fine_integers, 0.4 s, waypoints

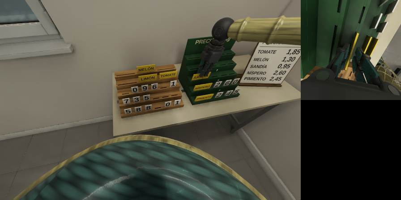R 731 -112 169, 0 0 -100, -87 -50 0, 20. Base. Head 18 53. Camera 121 22 602, 57 19 -80, 31 -95 0
73118,-11248,16921,-27209,15687,91,1999,0,0,0,3147,9242

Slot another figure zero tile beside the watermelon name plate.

70148,-8976,20658,-27217,15678,84,2000,-2,1,1,3157,9226
